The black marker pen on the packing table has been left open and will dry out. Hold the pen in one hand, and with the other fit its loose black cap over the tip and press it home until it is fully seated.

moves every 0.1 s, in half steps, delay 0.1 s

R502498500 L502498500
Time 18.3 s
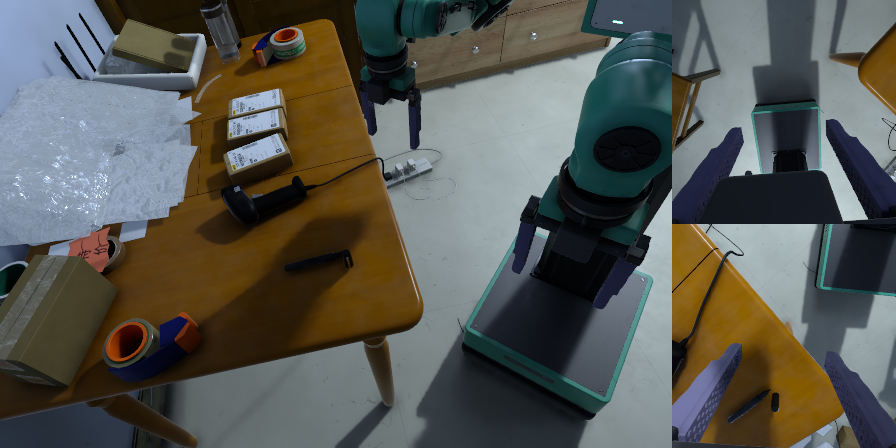C551 R503638407500600500581500441080e551603458 L545620315500600500419500559080e619567305

R502502500 L504504500
R502516500e500518500 L504516502e500518500
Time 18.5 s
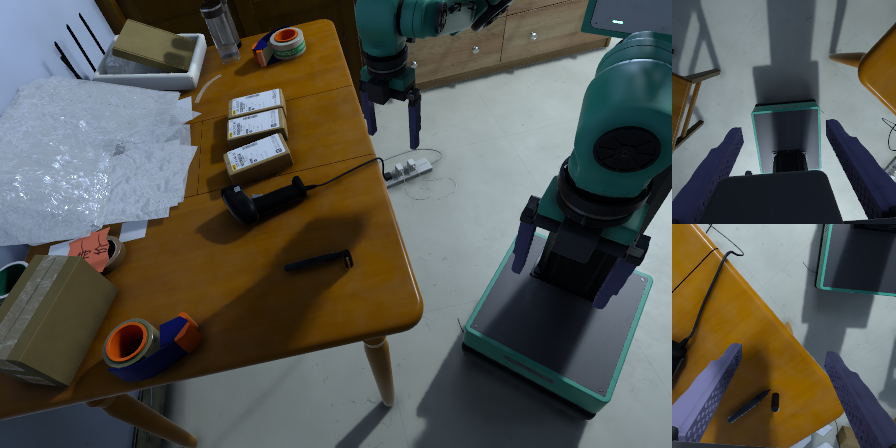C551 R503638407500600500581500441080e551603458 L545620315500600500419500559080e619567305

R504532502e500534500 L504532502e500534500
R504544502e500542500 L502544500e500544500
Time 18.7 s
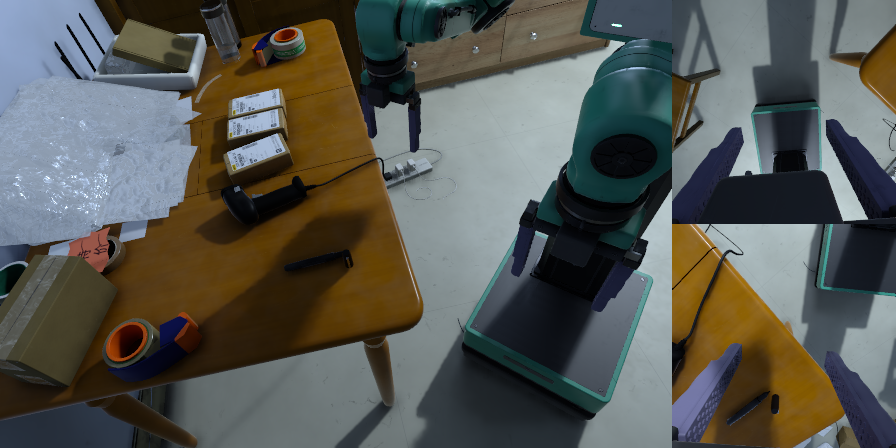C551 R503641407500600500581500441080e551604458 L545623316500600500419500558080e619568305

R502550500e502542502 L502550500e500546500
R502546500e500542500 L502548500e500546500
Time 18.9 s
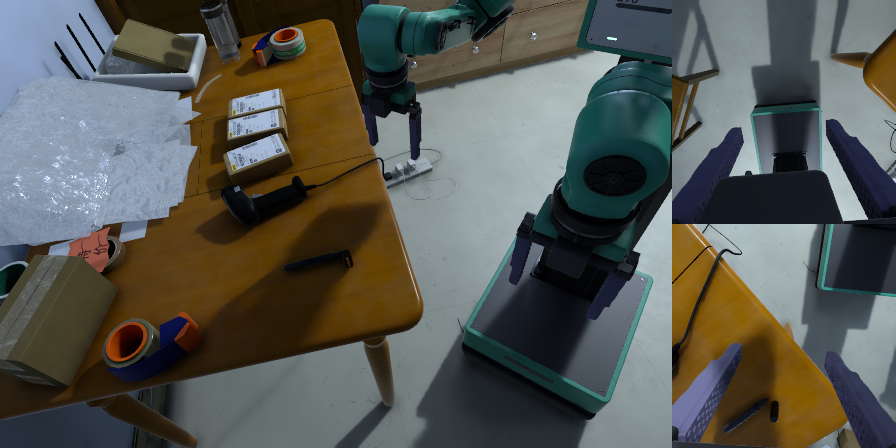C551 R504646407500600500581500441080e552609458 L545629315500600500419500558080e619573305

R502540500e500542500 L502540500e500542500
R502536500e500540500 L502536502e500540500
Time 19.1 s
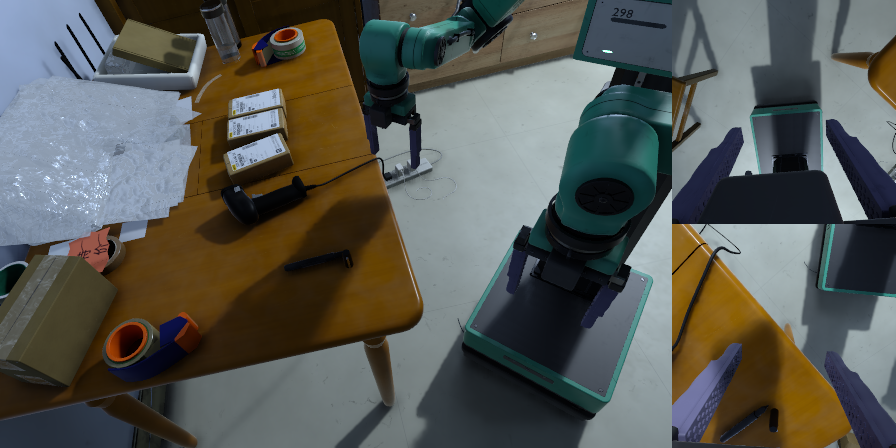C551 R503651407500600500581500441080e552614458 L545634315500600500419500558080e619578305

R504536502e500538500 L502536502e500538500
R502536502e498540500 L504534500e500538500
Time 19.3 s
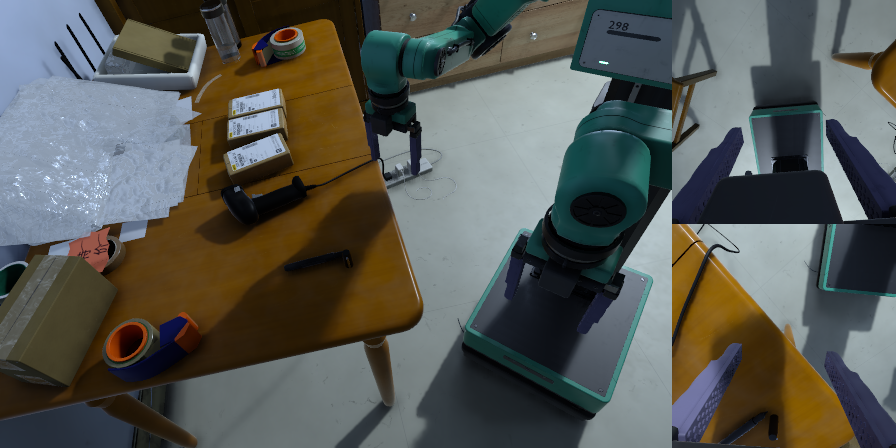C551 R503655407500600500581500441080e552618458 L545638316500600500419500559080e619583305

R502528500e494542498 L504526500e500536498
Re494528496 L502512500
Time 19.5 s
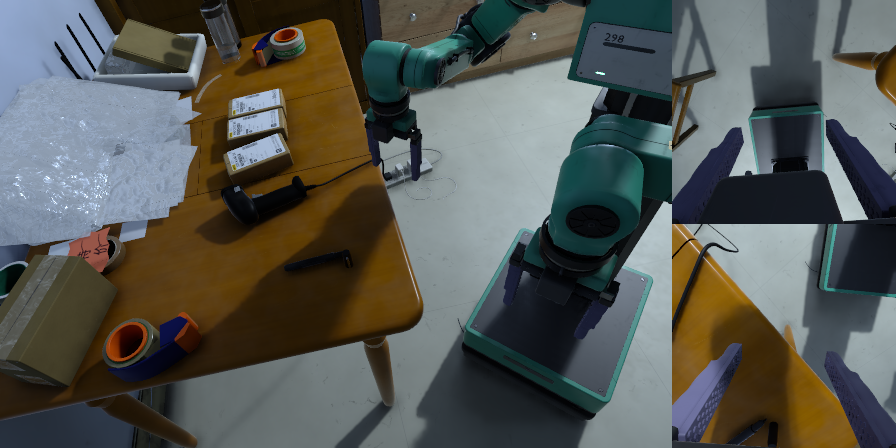C551 R503660408500600500581500441080e552622459 L545642315500600500419500559080e619587305

hold
hold
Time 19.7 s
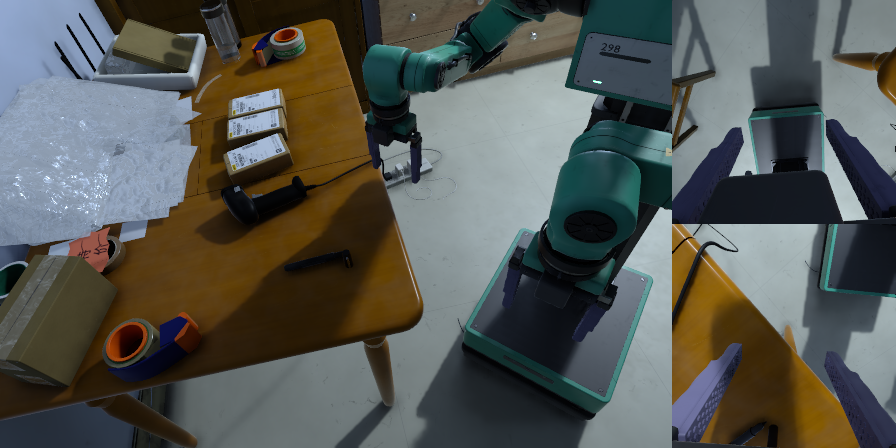C551 R503660407500600500581500441080e551626458 L545643315500600500419500558080e619590305

hold
hold
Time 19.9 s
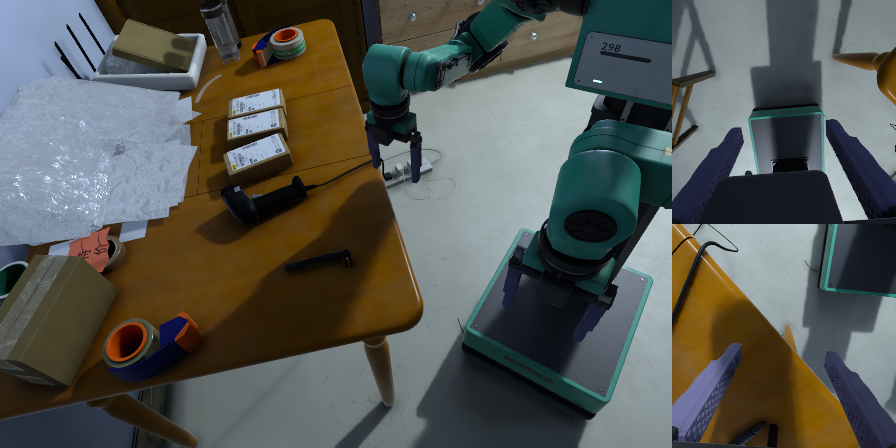C551 R504660407500600500581500441080e551626458 L545643315500600500419500558080e619589305

R494500490500494500460e478490505 L496502506504498502460
R485498477500488500460e454478510 L488504511508494506460
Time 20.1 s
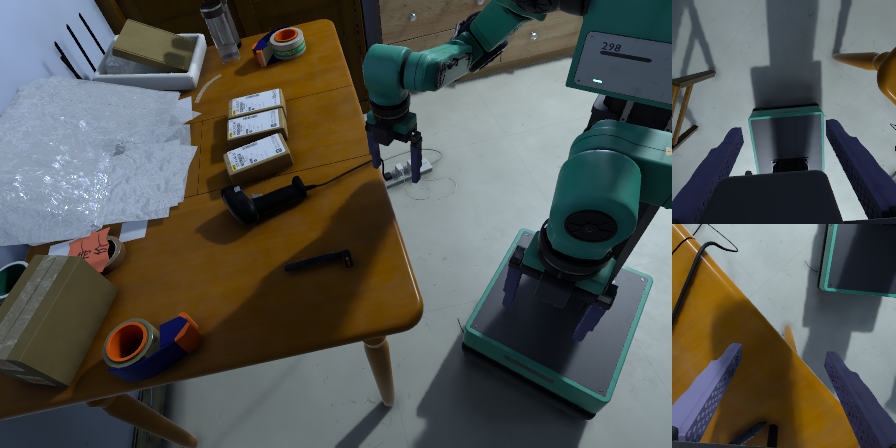C551 R503660407500600500581500442080e551626458 L545643316500600500419500558080e619589305

R472496461500480500460e430464507 L483506517514488507460
R464496448498472500488e412452500 L477506521519484511463
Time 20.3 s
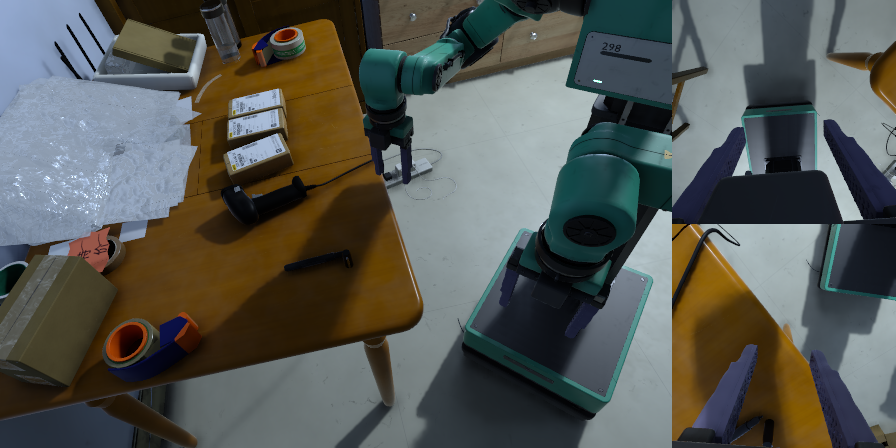C551 R501660404501600500585500447040e547623459 L543644317498600504417496556060e619590305

R459496438498466500500e402438492 L471508523523482513500
R455494432498462502500e401428480 L471508525527480513500
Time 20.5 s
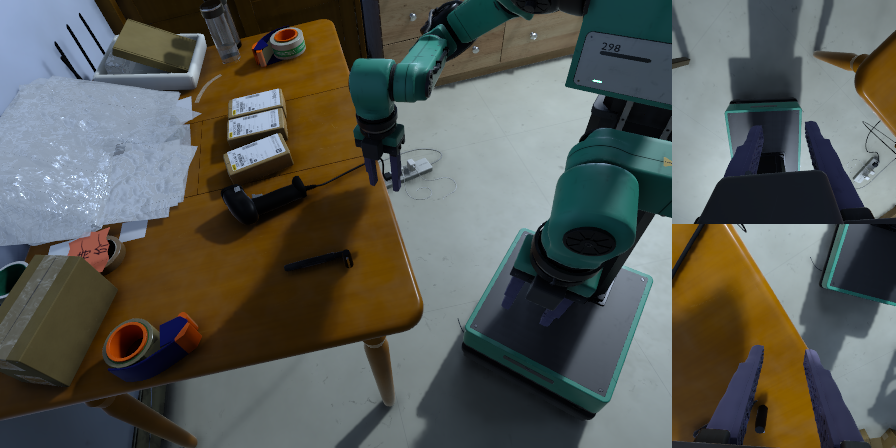C551 R496660398501600500590499457038e537618459 L540644320493599512414488550039e618592306

R453494430498460502500e410432464 L469506525527478515500
R455496430498460500500 L469508527527480515500
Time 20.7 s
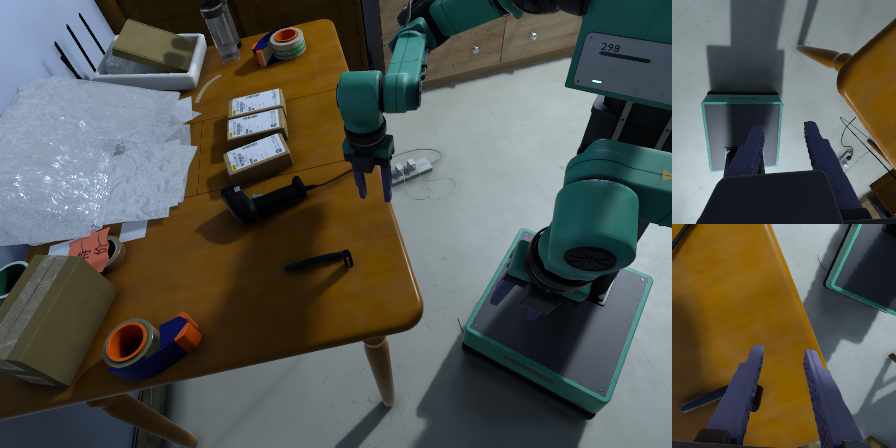C551 R491660390500600501596500470038e526610457 L537645322488597521411480541039e619594306

R453496432496462500500 L469508525527480515500
R451500434496462502500 L467506525527480515500
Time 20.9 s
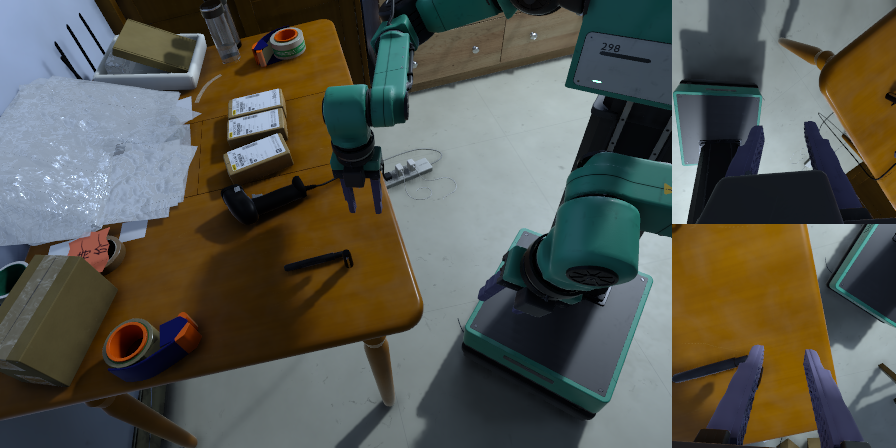C551 R486660383501600501599499485038e517604452 L533647325481594529410471532039e619596307

R455508438496464502500 L471506523525480515500
R463518444498468502500 L475504521521482513500
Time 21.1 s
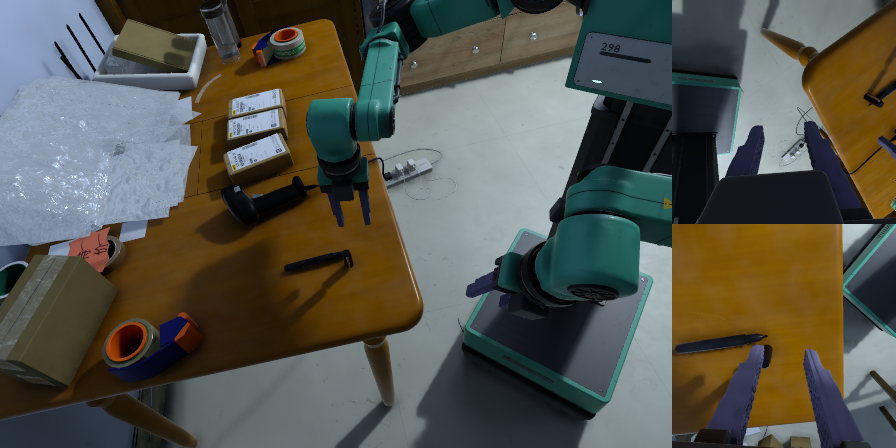C551 R480660376501600501600499498038e512603445 L529647328473589537409464522039e620599307

R478526461498478502500 L481502517516488509500
R491528480498486502500 L487502513512492505500
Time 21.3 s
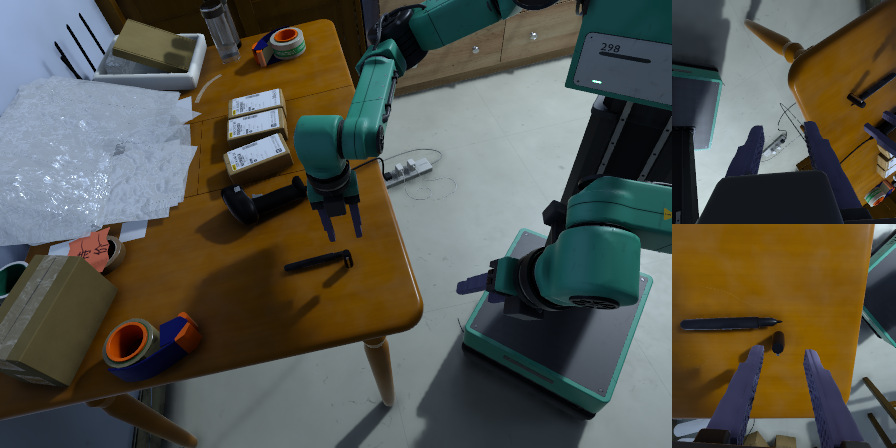C551 R476663371501600501600499509038e511606438 L526648330468585541410459513039e621602308

R500518492 L494500508506496504500
hold
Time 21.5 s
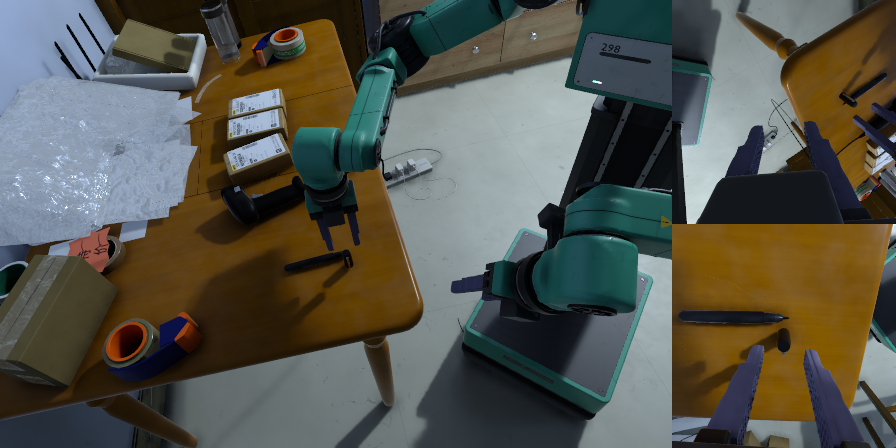C551 R475666370501600501599499513038e511608435 L525648331465583544410458509039e620603309

R502498500 L502498502
hold
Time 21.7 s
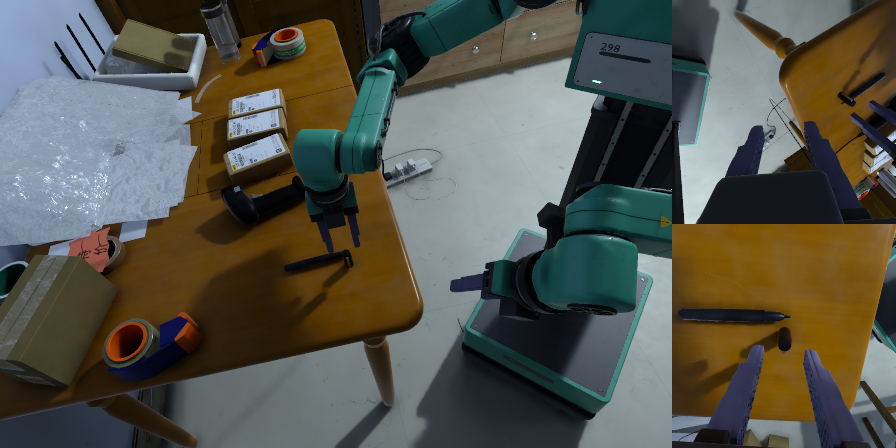C551 R475666369500600500599500513038e511608435 L525648331465583544410457509039e621604309

R502500500
R504510502
R504522502
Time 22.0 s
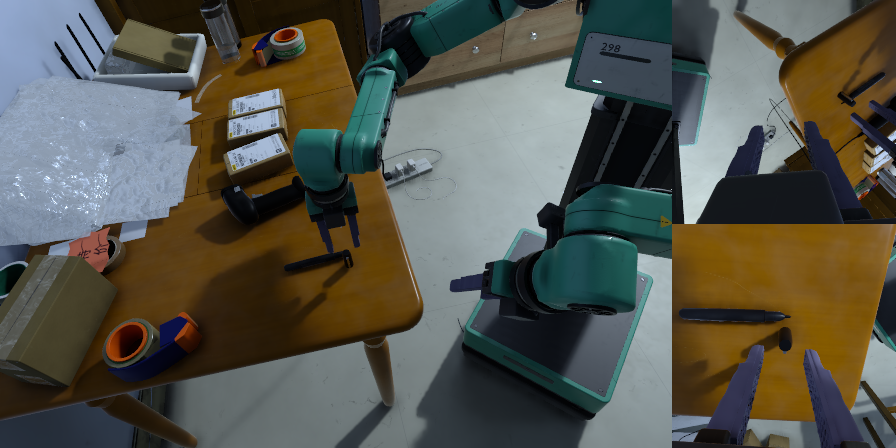C551 R475666369500600500599500513038e511608435 L525648331465583544410457509039e620604309

R504532502
R502534502
